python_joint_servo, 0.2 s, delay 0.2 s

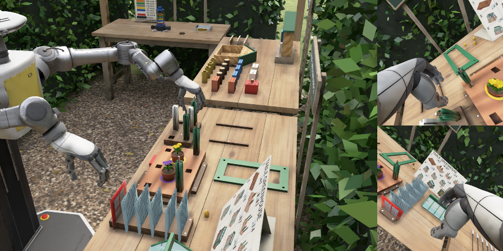R joints 52 103 -44 127 79 -60 48, 563 -440 302, 0 0 -100, 100 1 0, 68, tips 12 9 134, 25 93 136, 6 93 136, -11 93 132. L joints 72 54 -63 99 56 -72 58, 760 195 218, 1 1 -100, -100 10 -1, 42, tips 14 -22 134, 25 -79 135, 7 -80 136, -11 -80 131. Torso joints 671. Base. Camera 976 -1226 926, -14 86 -48, 99 15 -1
right.servo_j([0.900, 1.801, -0.760, 2.211, 1.379, -1.039, 0.839])
right.gripper.move(0.068)
right.move_thumb(0.012, 0.009, 0.134)
right.move_index(0.025, 0.093, 0.136)
right.move_middle(0.006, 0.093, 0.136)
right.move_ring(-0.011, 0.093, 0.132)
left.servo_j([1.265, 0.939, -1.106, 1.731, 0.970, -1.252, 1.009])
left.gripper.move(0.042)
left.move_thumb(0.014, -0.022, 0.134)
left.move_index(0.025, -0.079, 0.135)
left.move_middle(0.007, -0.080, 0.136)
left.move_ring(-0.011, -0.080, 0.131)
torso.move(0.671)
base.move(0.000, 0.000, 0.000)

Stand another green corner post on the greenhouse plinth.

right.servo_j([0.899, 1.799, -0.762, 2.208, 1.378, -1.039, 0.838])
right.move_ring(-0.011, 0.093, 0.131)
left.servo_j([1.177, 1.081, -1.061, 1.837, 1.002, -1.202, 0.963])
left.gripper.move(0.041)
